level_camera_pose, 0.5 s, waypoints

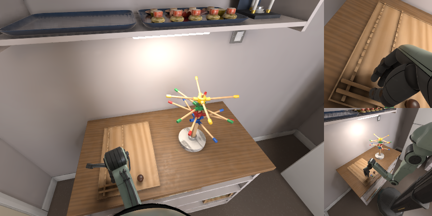R -238 746 287, -17 91 -37, -8 36 93, 13, tips 19 40 148, 31 72 150, 8 72 149, -14 49 79. Base. Head -11 43. Camera 821, 0 68 73, 100 0 0
R440686322483591463492536593013t500500500i500500500m500500500r500500500 B500500500 E500500

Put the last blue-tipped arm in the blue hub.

R434691319502599483480517597013
